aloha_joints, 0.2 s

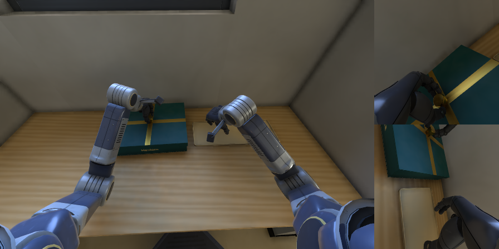R joints 36 48 -59 110 25 -95 -6, 512 -166 948, 18 -39 -90, 81 58 -9, 70, tips 15 5 124, 24 89 125, 7 90 125, -10 40 66, -21 39 60. L joints 16 46 -31 91 15 -93 17, 588 148 948, 1 0 -100, -100 7 -1, 28, tips 15 -23 125, 23 -67 126, 6 -66 126, -10 -43 56, -22 -42 51. Torso joints 554. Base. Camera 113 -4 1413, 67 -4 -74, -5 -100 0
[0.276, 0.798, -0.537, 1.591, 0.264, -1.622, 0.292, 0.30, 0.015, -0.023, 0.125, 0.023, -0.067, 0.126, 0.006, -0.066, 0.126, -0.010, -0.043, 0.056, -0.022, -0.042, 0.051, 0.624, 0.838, -1.026, 1.916, 0.434, -1.666, -0.104, 0.73, 0.015, 0.005, 0.124, 0.024, 0.089, 0.125, 0.007, 0.090, 0.125, -0.010, 0.040, 0.066, -0.021, 0.039, 0.060, 0.554, 0.000, 0.000, 0.000]

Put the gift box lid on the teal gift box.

[0.271, 0.848, -0.519, 1.601, 0.284, -1.679, 0.289, 0.40, 0.015, -0.020, 0.125, 0.023, -0.072, 0.126, 0.006, -0.071, 0.126, -0.010, -0.042, 0.058, -0.021, -0.041, 0.051, 0.624, 0.837, -1.026, 1.917, 0.434, -1.666, -0.104, 0.73, 0.015, 0.005, 0.124, 0.024, 0.089, 0.125, 0.007, 0.090, 0.125, -0.010, 0.040, 0.066, -0.021, 0.039, 0.060, 0.554, 0.000, 0.000, 0.000]
